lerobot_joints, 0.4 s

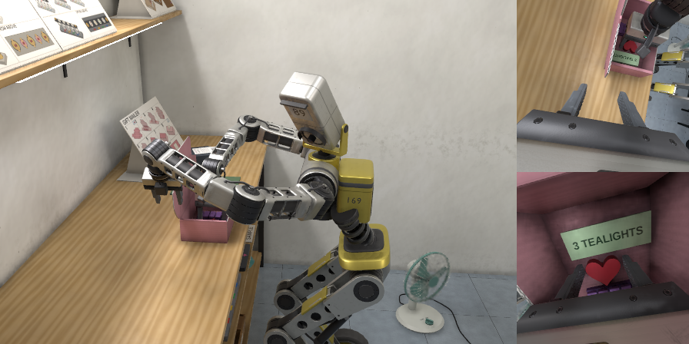R joints 106 1 -105 85 -75 77 -14, 410 69 17, 4 0 -100, 100 9 4, 69. L joints 118 56 -99 78 -53 93 -58, 482 276 197, 5 -47 -88, -100 -9 -1, 57. Torso joints 233. Base. Camera -35 1635 863, 16 -91 -37, -98 -18 0
{"right_j1.pos": 105.8, "right_j2.pos": 0.8, "right_j3.pos": -104.8, "right_j4.pos": 85.5, "right_j5.pos": -74.8, "right_j6.pos": 76.9, "right_j7.pos": -14.1, "right_grip.pos": 62, "left_j1.pos": 118.2, "left_j2.pos": 56.1, "left_j3.pos": -98.8, "left_j4.pos": 77.7, "left_j5.pos": -53.2, "left_j6.pos": 93.3, "left_j7.pos": -58.4, "left_grip.pos": 52, "t1.pos": 232.9, "forward.pos": 0.0, "left.pos": 0.0, "turn_left.pos": 0.0}

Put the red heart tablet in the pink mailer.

{"right_j1.pos": 108.2, "right_j2.pos": 1.3, "right_j3.pos": -102.6, "right_j4.pos": 85.3, "right_j5.pos": -72.8, "right_j6.pos": 79.5, "right_j7.pos": -14.5, "right_grip.pos": 62, "left_j1.pos": 118.4, "left_j2.pos": 56.5, "left_j3.pos": -98.7, "left_j4.pos": 78.6, "left_j5.pos": -53.2, "left_j6.pos": 93.0, "left_j7.pos": -57.8, "left_grip.pos": 51, "t1.pos": 233.0, "forward.pos": 0.0, "left.pos": 0.0, "turn_left.pos": 0.0}
